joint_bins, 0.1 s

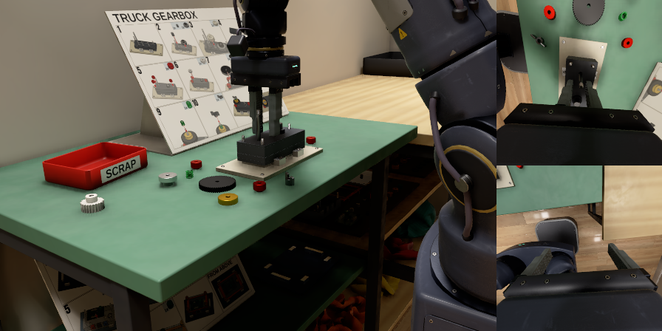R joints -16 -18 -4 108 -21 94 12, 267 -276 217, 0 0 -100, 0 -100 0, 110. L joints -24 36 4 89 -23 67 -48, 469 45 66, 0 1 -100, 100 6 0, 24. Torso joints 395. Camera -22 703 263, 60 -74 -31, -78 -62 -3

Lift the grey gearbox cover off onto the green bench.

128 128 128 128 128 128 128 255 128 128 128 128 128 128 128 55 128
